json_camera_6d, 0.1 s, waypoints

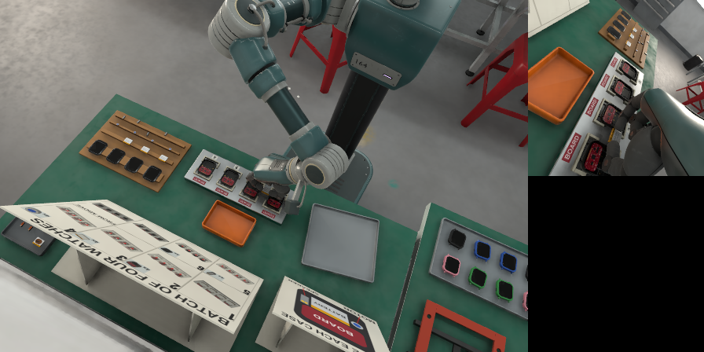R 4 38 897, -9 48 87, -88 -45 16, 7, tips 17 31 107, 18 61 108, 6 45 63, -10 43 56, -22 42 51. Base. Camera 827, 9 -48 -87
{"arm": {"position": [0.004, 0.038, 0.897], "rotation": [-0.471, 0.753, -0.460, -0.878, -0.450, 0.162], "gripper": 0.007, "thumb": [0.017, 0.031, 0.107], "index": [0.018, 0.061, 0.108], "middle": [0.006, 0.045, 0.063], "ring": [-0.010, 0.043, 0.056], "little": [-0.022, 0.042, 0.051]}, "base": [0.000, 0.000, 0.000]}

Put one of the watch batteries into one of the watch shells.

{"arm": {"position": [0.030, 0.051, 0.897], "rotation": [-0.462, 0.758, -0.460, -0.882, -0.445, 0.152], "gripper": 0.000, "thumb": [0.018, 0.036, 0.104], "index": [0.019, 0.054, 0.105], "middle": [0.006, 0.045, 0.063], "ring": [-0.010, 0.043, 0.056], "little": [-0.021, 0.040, 0.052]}, "base": [0.000, 0.000, 0.000]}
